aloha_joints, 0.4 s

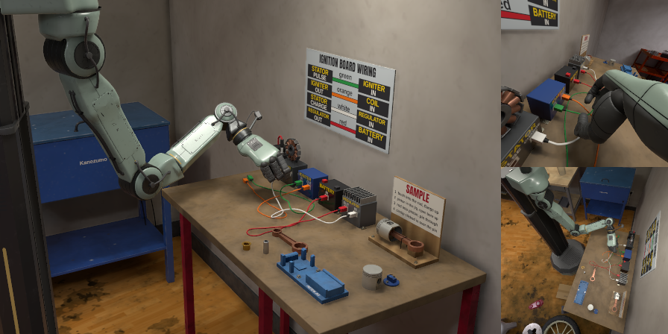R joints -33 18 99 -50 -99 96, 640 155 62, 45 1 -89, 29 -95 14, 13, tips 22 33 129, 23 79 131, 8 53 90, -13 48 80. Torso joints 564. Base. Camera 217 -1505 734, 18 92 -35, 98 -19 0
[-0.575, 0.311, 1.736, -0.881, -1.730, 1.674, 0.12, 0.022, 0.033, 0.129, 0.023, 0.079, 0.131, 0.008, 0.053, 0.090, -0.013, 0.048, 0.080, 0.564, 0.000, 0.000, 0.000]

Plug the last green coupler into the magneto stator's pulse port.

[-0.597, 0.158, 1.890, -0.848, -1.477, 1.640, 0.13, 0.022, 0.032, 0.129, 0.023, 0.080, 0.131, 0.008, 0.053, 0.090, -0.013, 0.048, 0.079, 0.564, 0.000, 0.000, 0.000]
